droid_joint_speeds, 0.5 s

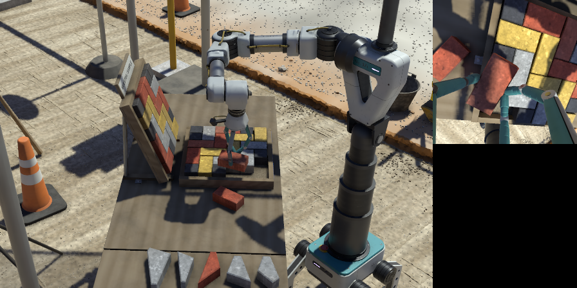R joints 84 52 -85 102 -94 101 19, 454 -238 979, -13 -14 -98, -84 -50 18, 31, tips 0 -55 200, 5 2 198, -5 2 197. Torso joints 409. Base. Camera 1665 1095 2288, -53 -63 -58, -77 64 0

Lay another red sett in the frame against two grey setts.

[-0.01, 0.00, -0.01, 0.07, 0.01, 0.03, -0.25, 0.83, 0.000, 0.000, 0.000, 0.000, 0.000, 0.000, 0.000, 0.000, 0.000, 0.000, 0.000, 0.000, 0.000]
